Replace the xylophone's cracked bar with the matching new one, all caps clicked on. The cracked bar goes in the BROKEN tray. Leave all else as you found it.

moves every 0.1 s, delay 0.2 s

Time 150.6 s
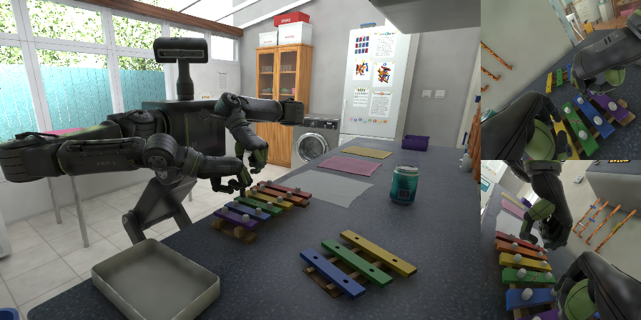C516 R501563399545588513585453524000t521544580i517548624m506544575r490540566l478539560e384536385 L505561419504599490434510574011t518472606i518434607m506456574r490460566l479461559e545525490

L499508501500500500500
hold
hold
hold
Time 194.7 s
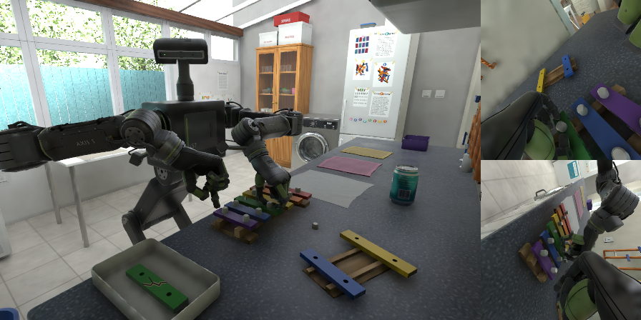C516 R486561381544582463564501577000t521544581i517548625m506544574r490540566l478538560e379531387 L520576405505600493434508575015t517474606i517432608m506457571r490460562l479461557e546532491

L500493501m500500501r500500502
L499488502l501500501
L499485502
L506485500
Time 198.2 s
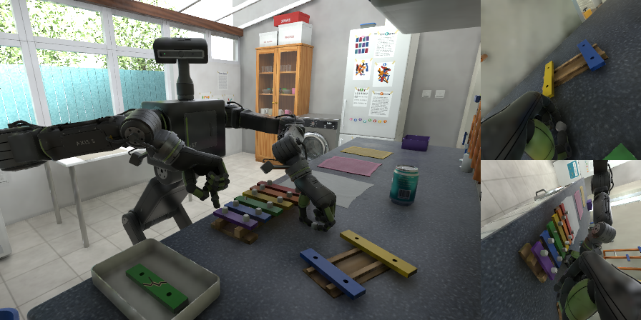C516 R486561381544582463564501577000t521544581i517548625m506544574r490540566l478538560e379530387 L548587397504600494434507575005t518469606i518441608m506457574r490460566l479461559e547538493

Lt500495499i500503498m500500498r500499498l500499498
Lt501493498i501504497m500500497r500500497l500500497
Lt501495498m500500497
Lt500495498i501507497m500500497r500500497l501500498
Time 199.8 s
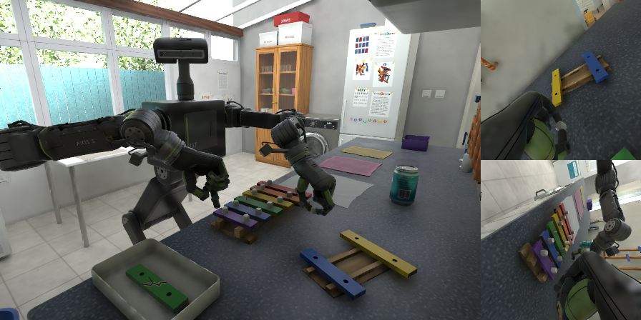C516 R486561381544582463564501577000t521544581i517548625m506544574r490540566l478538560e379530387 L542570399505600494434508575003t518467606i518441608m506455563r490459557l478459552e548531494

L454494523
L453499524
L454499523
L454500523
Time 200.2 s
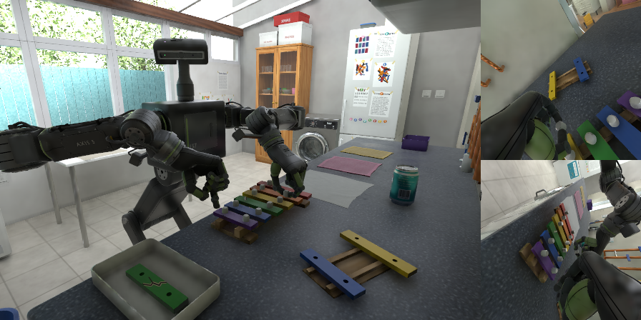C516 R486561381544582463564501577000t521544581i517548625m506544574r490540566l478538560e379531387 L525568408505600494434508575004t518467606i518441608m506455562r490458556l478458551e548527494

L458501521e491497489
L465502518
L475505513
L486509508
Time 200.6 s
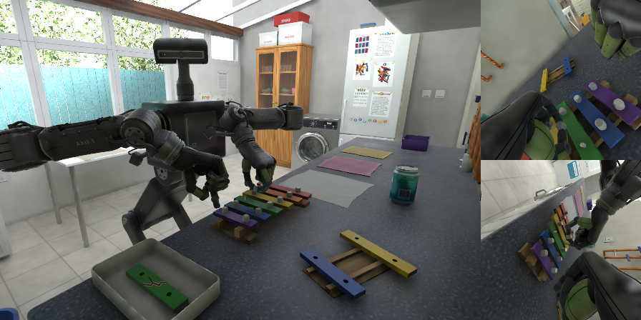C516 R486560381544582463564501577000t521544581i517548625m506544574r490540566l478538560e379530387 L508569416505600494434508575004t518467606i518441608m506455562r490458556l478458551e545527491

L493508504
L497504503
hold
hold
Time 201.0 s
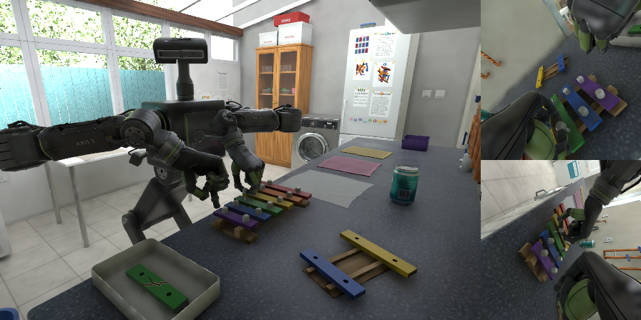C516 R486561381544582463564501577000t521544581i517548625m506544574r490540566l478538560e379531387 L504572418505600494434508575004t518467606i518441608m506455562r490458556l478458551e544529489

hold
L501503501
L502506500499500500500
L502508500
L500508501
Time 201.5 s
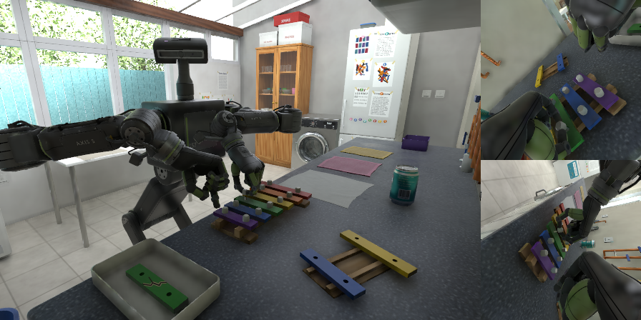C516 R486561381544582463564501577000t521544581i517548625m506544574r490540566l478538560e379531387 L504574418505600494434508575004t518467606i518441608m506455562r490458556l478458551e544530489

hold
hold
hold
Lt500498499i501504498
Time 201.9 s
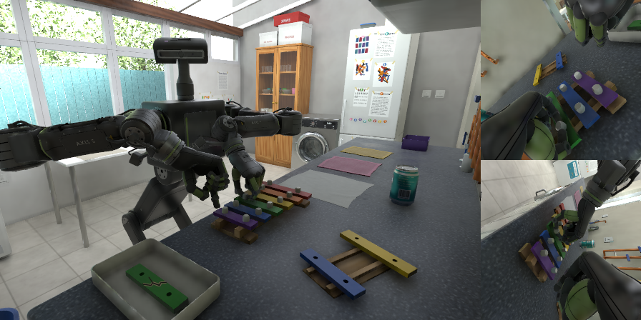C516 R486561381544582463564501577000t521544581i517548625m506544574r490540566l478538560e379531387 L504576418504600493434508575004t518467606i518441608m506455562r490458556l478458551e544531490

Lt500501500i500501500
Lt500502500i500498500
Lt500504500i500496500
Lt499508500i499491499m500501503r500501502l500501501
Lm500501506r500503503l500501503
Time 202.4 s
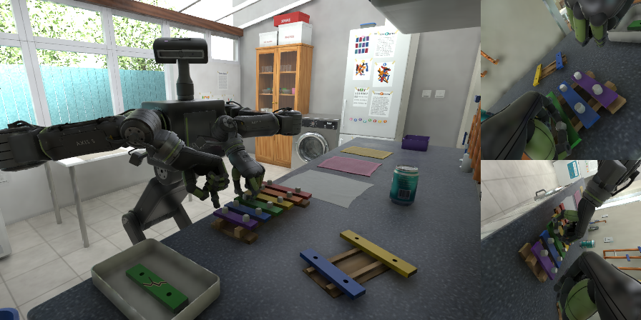C516 R486561381544582463564501577000t521544581i517548625m506544574r490540566l478538560e379531387 L504576418504600493434508575007t518469606i518439608m506455562r490458556l478458551e544531490

Lt499502500i499496499r500501506l500501503
Lm500500506l501501506
R502499504502500500500 Lm500500506r500500503
R504498509505501500500 Lm500501505r500500502l501501504
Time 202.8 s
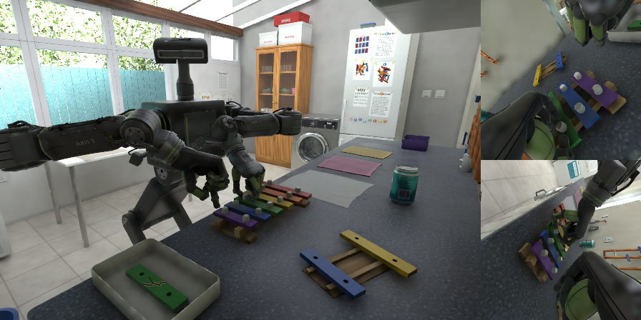C516 R486561381544582463564501577000t521544581i517548625m506544574r490540566l478538560e379531387 L504576418504600493434508575015t517474606i517432607m506456569r490460562l478460555e544531490

R507498515509502500500 L500497501r500500502l500500502
R509499521512503500500 L500494501r500500502l500500501
R511499525514503501500 L500489502m500500501r500500502l500500501
R512499526516504501500 L500485502r500500502
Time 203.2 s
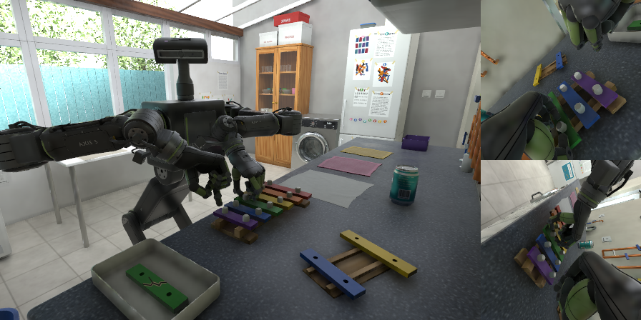C516 R489561385543586471565493576000t521544581i517548625m506544574r490540566l478538560e381531386 L504575418504600493434508575014t517473606i517432607m506457574r490460564l479460559e544531490

R512499527517504500500 L501482503
R512500527516503500500 L503479505
R512500526516503500500 L509479513
R513500527517504500500e509500496 L517481523e515488520
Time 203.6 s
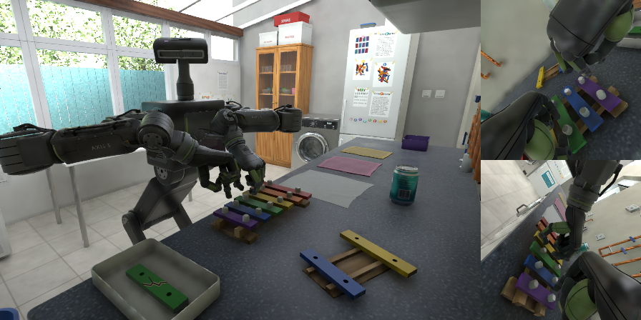C516 R494561397541591490569476568000t521544581i517548625m506544574r490540566l478538560e385532384 L505569418505600493434508575014t517473606i517432607m506457574r490460566l479461560e545527490

R513500527516504500500 L521485529
R511500525515503500500 L520490528
R509501521514503500500 L517494522
R508501518512503500500 L512495516
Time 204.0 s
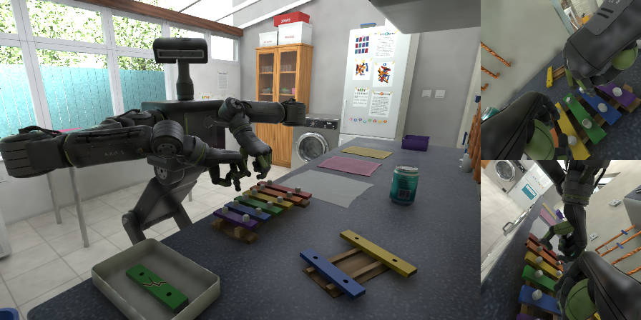C516 R499561409540591510573461557000t521544581i517548625m506544574r490540566l478538560e390533383 L512562428505600493434508575014t517473606i517432607m506457574r490460566l479461560e552524500

R506502514509502500500 L507497511
R504503511506501500500
R502503508503501500500
R501500504501500500500
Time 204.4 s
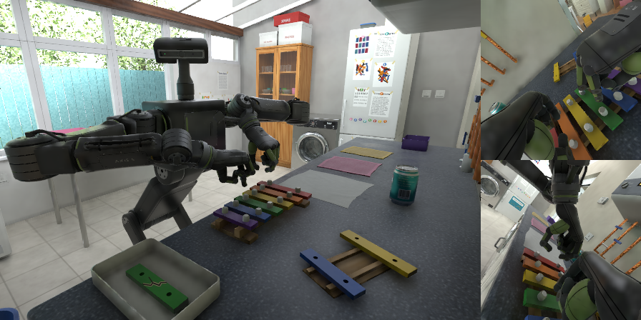C516 R502563416541588523575453547000t521544581i517548625m506544574r490540566l478538560e392535382 L517560434505600493434508575014t517473606i517432607m506457574r490460566l479461560e555524506

R500499502
hold
hold
R500505501
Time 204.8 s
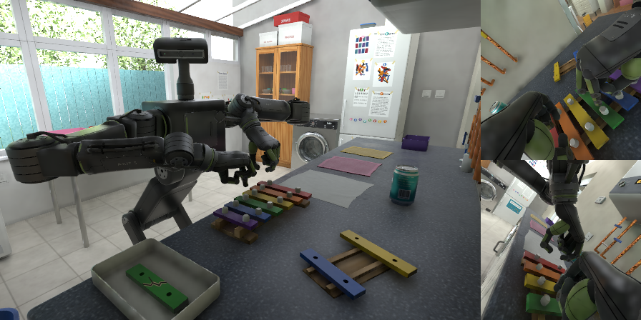C516 R503563417541588525575452546000t521544581i517548625m506544574r490540566l478538560e392535382 L516561433505600493434508575014t517473606i517432607m506457574r490460566l479461560e555524506

R500510501500501500500
R500512501
R500510501
R500509501
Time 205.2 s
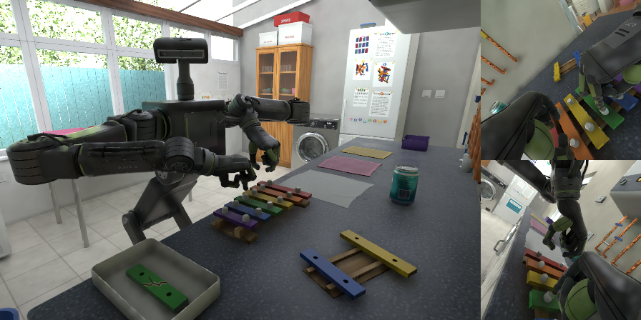C516 R503567417541588525575452545000t521544581i517548625m506544574r490540566l478538560e392536382 L516561433505600493434508575014t517473606i517432607m506457574r490460566l479461560e555524506

R500508502
R500508502
R500510502
R500513501
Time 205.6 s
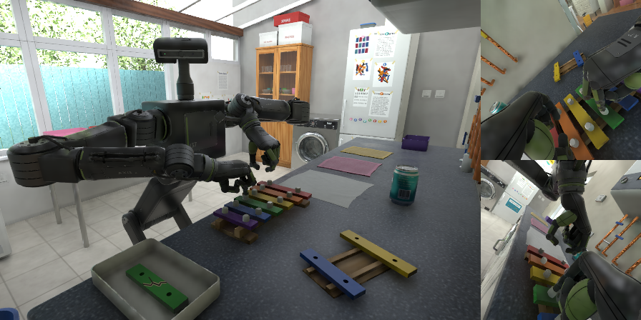C516 R503569417542587525575451545000t521544581i517549625m506544574r490540566l478538560e392537382 L516560434505600493434508575014t517473606i517432607m506457574r490460566l479461560e555524505

R500515502i500498499
R500516502
R500517502
hold
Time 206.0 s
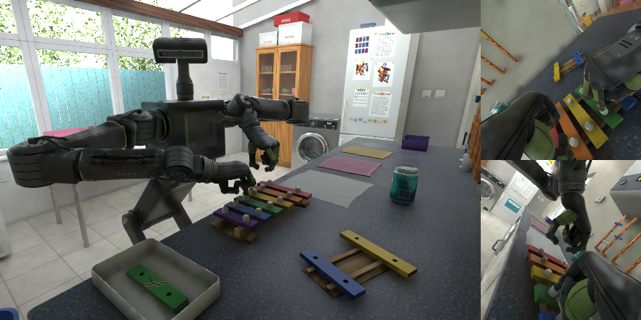C516 R503570417543587525574450545000t521544581i517551625m506544574r490540566l478538560e392538382 L516560434505600493434508575014t517473606i517432607m506457574r490460566l479461560e555524506

R501516502
R501511502i501495499
R501505502
R502499502i501494498
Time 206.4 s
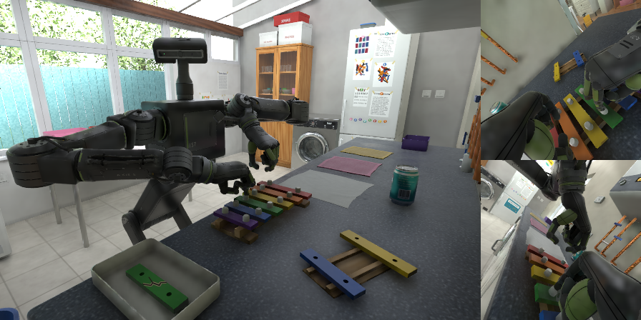C516 R503570417543587525575451545000t521544581i517551625m506544574r490540566l478538560e391538382 L516560434505600493434508575014t517473606i517432607m506457574r490460566l479461560e555524506

R502493502i501494498
R505488498i501495498
R511484493i500498499
R519488486i500502501e518496494
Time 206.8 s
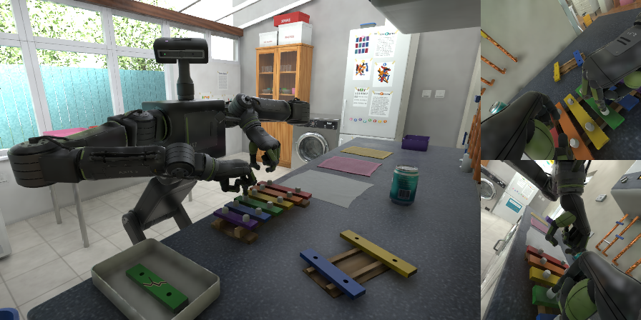C516 R505567416541588525575452545000t521544581i518544623m506544574r490540566l478538560e393537382 L517561433505600493434508575014t517473606i517432607m506457574r490460566l479461560e555524506

R525494481e524500494
R525497481
R521498484i500501500
R516499488
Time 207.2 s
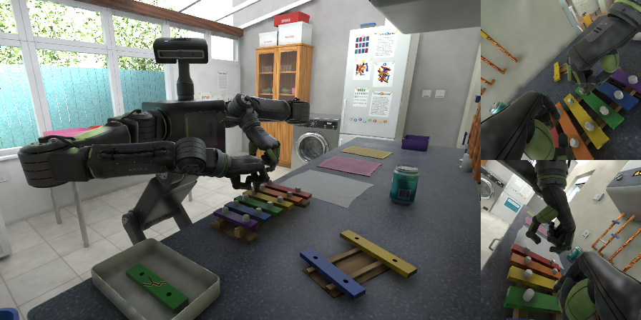C516 R513564409541588525575452545000t521544581i518547624m506544574r490540566l478538560e402537379 L517560433505600493434508575014t517473606i517432607m506457574r490460566l479461560e555524506

R511498492
R505498497499500500500
R502498500
Ri499502501
